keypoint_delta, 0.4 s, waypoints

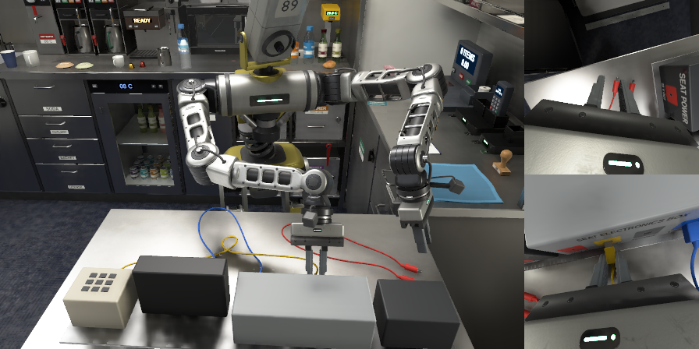R 106 633 613, -3 83 -56, -100 0 6, 15. L 358 601 687, 29 94 -18, -51 -1 -86, 26. Base. Camera 676, -1 52 86, 100 1 0

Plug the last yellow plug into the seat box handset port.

R499501489486498500515499498 L500501499500500500500500500 B500500500
